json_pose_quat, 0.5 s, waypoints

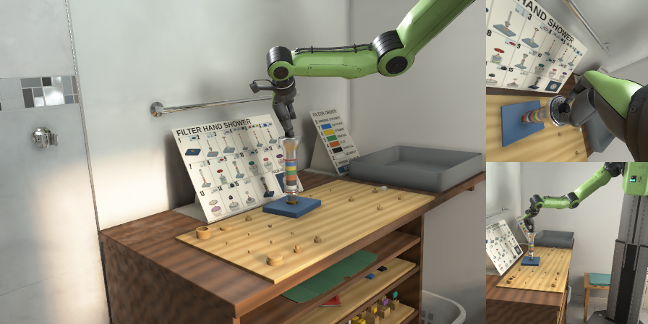R 399 -582 245, -26 6 -96, -20 -98 0, 11, tips 14 28 124, 15 64 126, 7 44 64, -10 42 56. Base. Camera 880 570 427, -27 -94 -21, -95 29 -6
{"arm": {"position": [0.399, -0.582, 0.245], "rotation": [0.016, -0.986, 0.097, 0.133], "gripper": 0.011, "thumb": [0.014, 0.028, 0.124], "index": [0.015, 0.064, 0.126], "middle": [0.007, 0.044, 0.064], "ring": [-0.010, 0.042, 0.056]}, "base": [0.000, 0.000, 0.000]}

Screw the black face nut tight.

{"arm": {"position": [0.398, -0.582, 0.245], "rotation": [0.035, -0.874, 0.481, 0.064], "gripper": 0.000, "thumb": [0.016, 0.045, 0.119], "index": [0.018, 0.045, 0.120], "middle": [0.007, 0.045, 0.063], "ring": [-0.010, 0.043, 0.056]}}
